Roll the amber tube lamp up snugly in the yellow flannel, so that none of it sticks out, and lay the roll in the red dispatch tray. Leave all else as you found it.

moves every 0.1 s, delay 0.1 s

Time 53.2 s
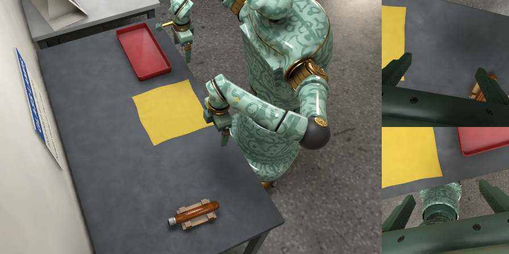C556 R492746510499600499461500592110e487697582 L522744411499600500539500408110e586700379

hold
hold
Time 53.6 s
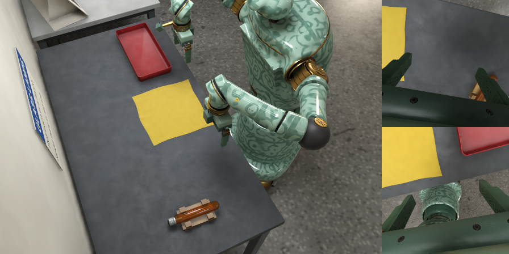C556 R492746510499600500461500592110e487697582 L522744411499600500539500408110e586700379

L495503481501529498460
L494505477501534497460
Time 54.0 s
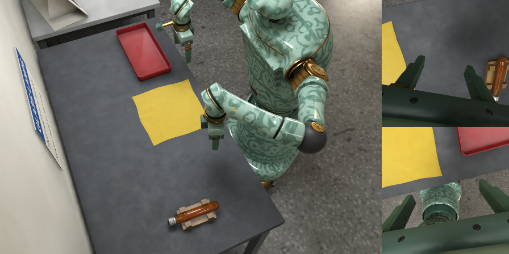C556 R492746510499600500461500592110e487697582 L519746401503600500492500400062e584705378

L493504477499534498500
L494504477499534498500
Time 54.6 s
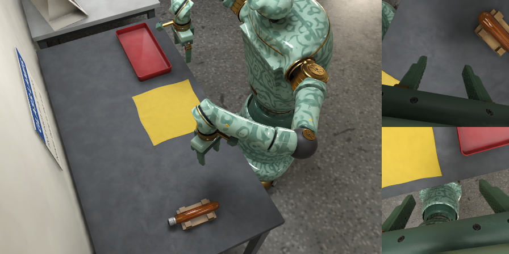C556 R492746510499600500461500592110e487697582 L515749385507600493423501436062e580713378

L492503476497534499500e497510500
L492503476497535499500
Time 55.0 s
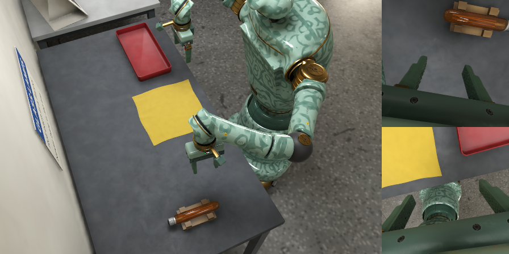C556 R492746510499600500461500592110e487697582 L511751375503599486401500483062e578718378

L491504477497534501500
L491503477496534501500
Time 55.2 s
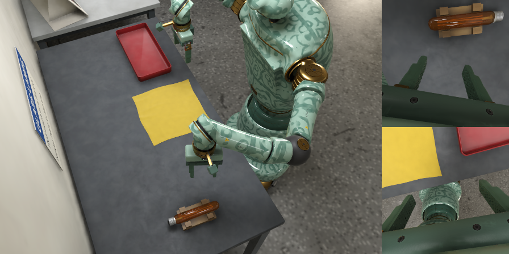C556 R492746510499600500461500592110e487697582 L510752371499599485400500503062e578721378

L491503477496535501500
L491503478497535502500
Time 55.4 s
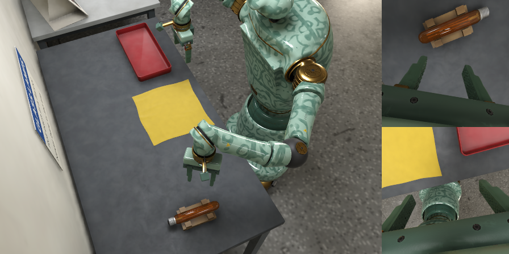C556 R492746510499600500461500592110e487697582 L507753364494598482406500535062e577727378

L491504478497535502500
L491504478497534503500
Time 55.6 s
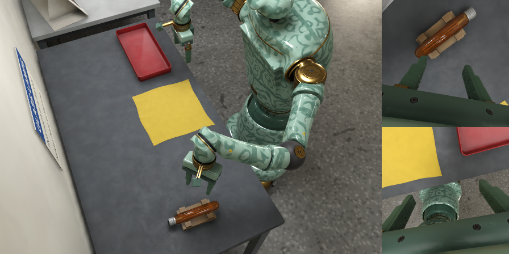C556 R492746510499600500461500592110e487697582 L506754359488598483419500559062e576731379

L491503478498534503500
L491503479498535503500
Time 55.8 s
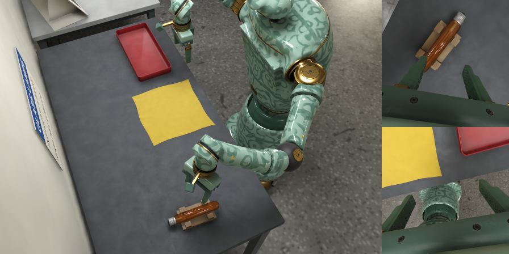C556 R492746510499600500461500592110e487697582 L504754355484597485432500573062e576733379

L491503481498533503500
L494502489499520503500
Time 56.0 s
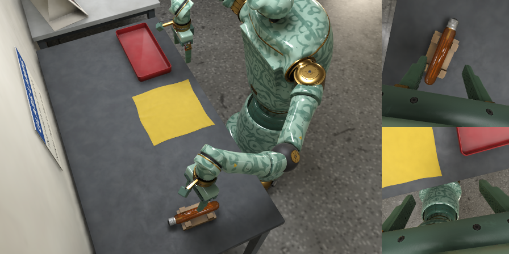C556 R492746510499600500461500592110e487697582 L502756350478597490458500591062e573736381

L498499497499507502500
hold
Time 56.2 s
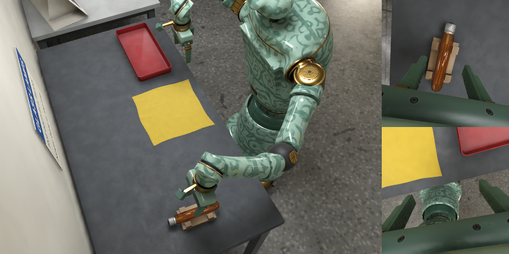C556 R492746510499600500461500592110e487697582 L501756349476597491464499593062e573736381

hold
hold
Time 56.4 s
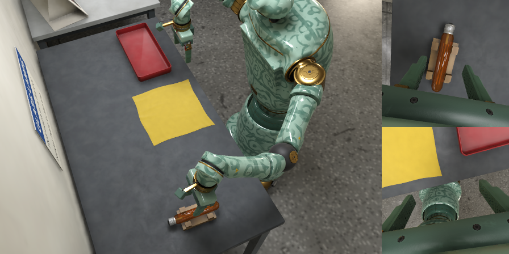C556 R492746510499600500461500592110e487697582 L501756349476596491464500593062e573736381

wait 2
L501498500
hold
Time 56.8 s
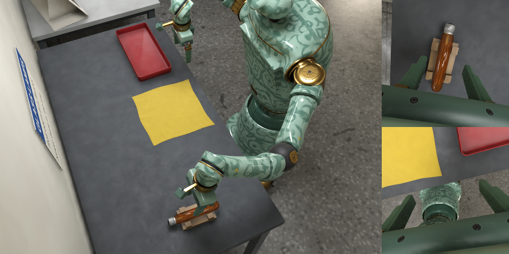C556 R492746510499600500461500592110e487697582 L501756349476596490464500593062e573736381

hold
L500499501
hold
L502511501500500500494
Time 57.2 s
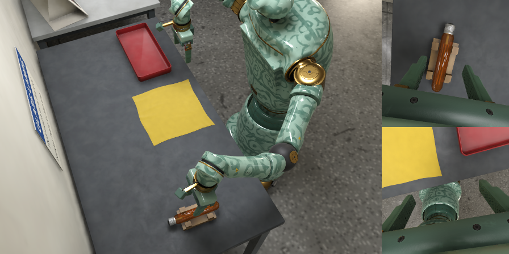C556 R492746510499600500461500592110e487697582 L501755349476596490464500593062e573736381

L505532503
L506547503
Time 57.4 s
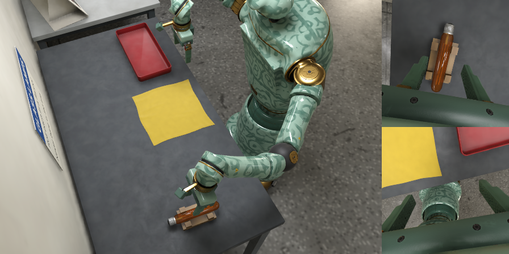C556 R492746510499600500461500592110e487697582 L502757349476596490464500593056e574737381

L505550501
L503543501
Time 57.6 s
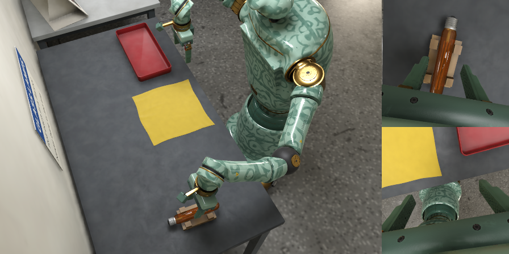C556 R492746510499600500461500592110e487697582 L503770349476597490464500593056e579746381

L501528501
L501514501
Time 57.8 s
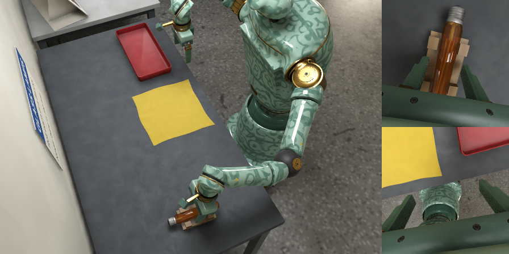C556 R492746510499600500461500592110e487697582 L503779350476597490464500593056e580750382

hold
hold
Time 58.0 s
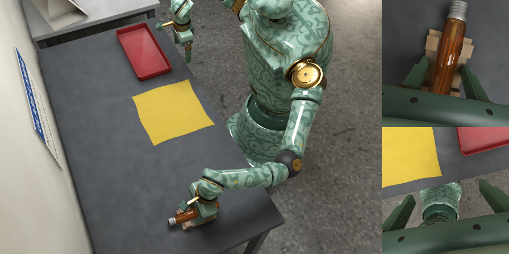C556 R492746510499600500461500592110e487697582 L503781350475596490464500593056e580750382

hold
L500502500501500499473
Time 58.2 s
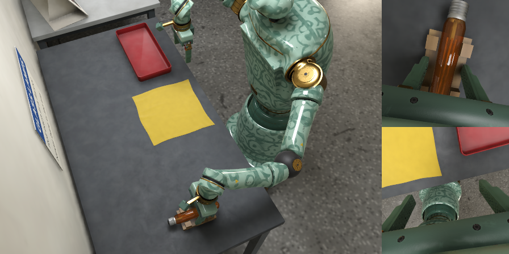C556 R492746510499600500461500592110e487697582 L503781350475596490464501593056e581750382

hold
L500502501
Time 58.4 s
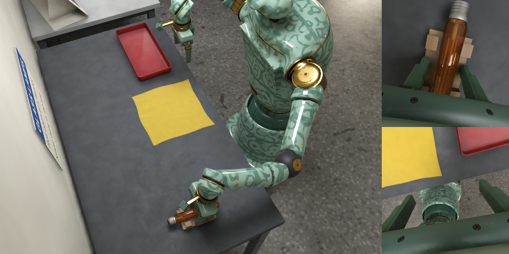C556 R492746510499600500461500592110e487697582 L503781350476597490464500593033e580750382

hold
hold
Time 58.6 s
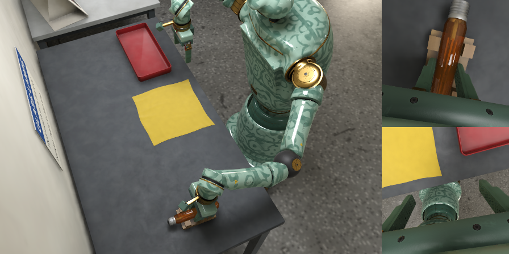C556 R492746510499600500461500592110e487697582 L503781350476597490464500593033e580750382

L501502501500500500495
hold
hold
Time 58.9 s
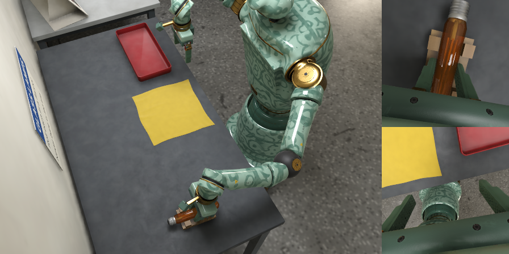C556 R492746510499600500461500592110e487697582 L503781350476596490464501593033e580750382

R501503500501510499460 L500479504
R502507500501519497460 L499458510501501500500
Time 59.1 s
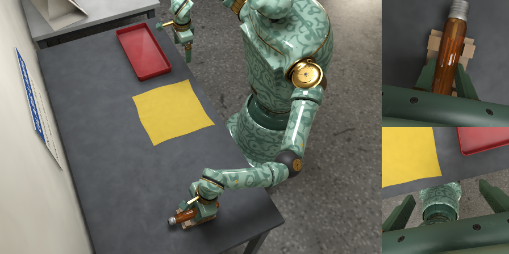C556 R492746510499600500461500592110e487697582 L503781350475596490464501593033e580750382

R503509501501522496460 L498459525500508500500
R503509502500523496460 L496473542500517500500
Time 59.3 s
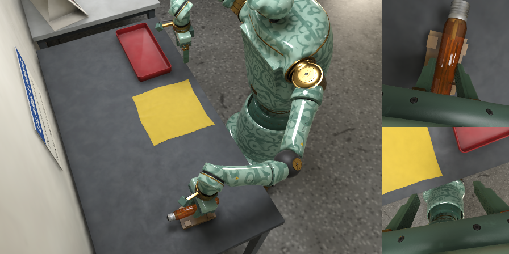C556 R492748510502600501478500598068e486699581 L503770353475596491466500594033e579745380

R502509501500523496461 L494488552500520500500
R502509500500523496500 L494496556501520500500
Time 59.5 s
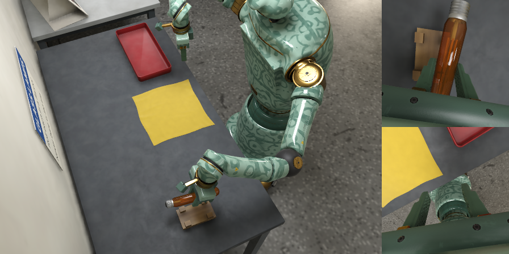C556 R493750510506600500496500600029e485702582 L501766363474596494479501598033e579745380

R503508499500523497500 L494500558501521499500e492508505
R503508500499523497500 L494500558501521499500
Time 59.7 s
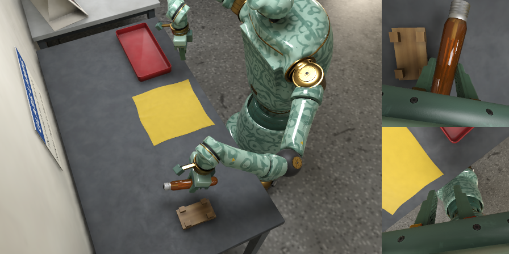C556 R493751510508600499509500600029e485703582 L500766372474596497490501600033e579745381

R502509500499523496500 L494501558501521500500
R502509500499523496500 L494500558501521500500
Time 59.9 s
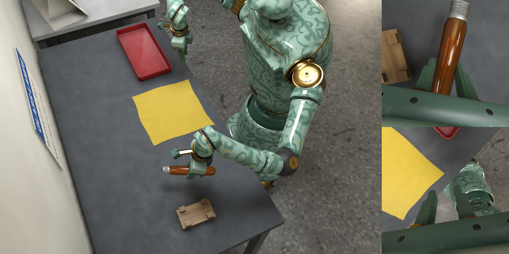C556 R494754510511599496531500595029e484707584 L498766388474597502510501600033e575748383

R502508499498522497500 L495500557500520500500
R502508499498523497500 L495500557500520500500
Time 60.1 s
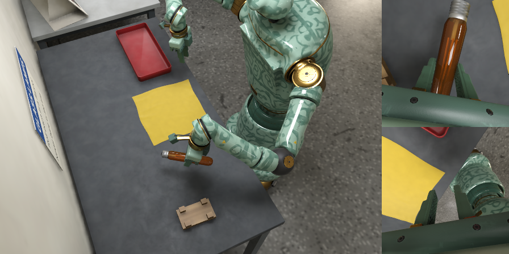C556 R494756510513599494547500588029e484710585 L496766400475597506525500597033e571748385

R502508500497523497500 L495500557501521500500
R502509500497522497500 L494500557501521500500e475506519
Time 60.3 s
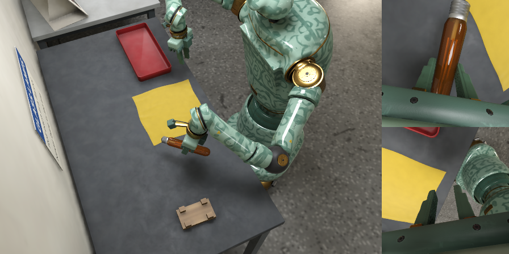C556 R494758510514598489562500579029e484713588 L495766413476597509540501592033e566749387

R501509499497523498500 L494500557501520500500e473506522
R501508499497523498500 L495500556500520500500e473504523
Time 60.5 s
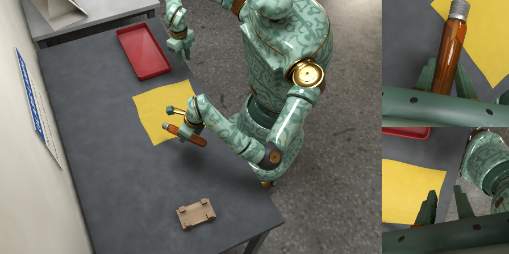C556 R495760509514598485574500567029e485715590 L493766425478597514554500584033e560750392

R501508499497523498500 L495500556500520500500e473503525
R501508499497521498500 L495500556500520500500e473503528
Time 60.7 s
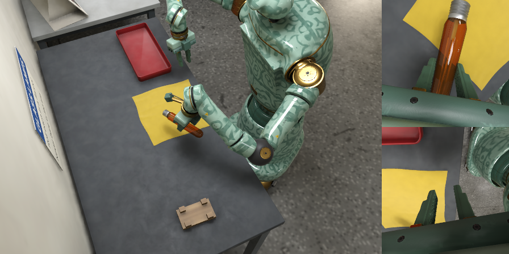C556 R495762509512597480585500553029e485718592 L492767437481597517566500575033e554750398

R501505500498513499500 L495500556501520500500
L496503554501520500500
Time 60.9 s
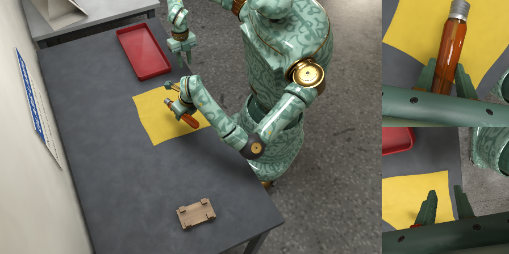C556 R495764509511597477592500540029e486720593 L490767450484597519577500564033e548751404

L497515546501520501500
L498526535501519501500
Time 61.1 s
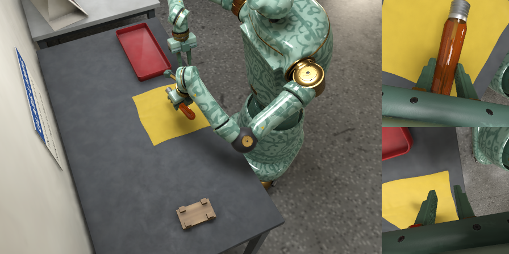C556 R495764509510597476592500539029e486720594 L489767459487597521584500555033e545751408

L499519519500511501500
L500506506
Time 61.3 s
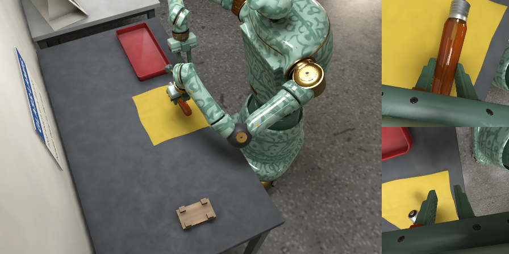C556 R495764509510597476592500539029e486720593 L489775468490597524592500540033e543758416

L501500500500500500500
hold
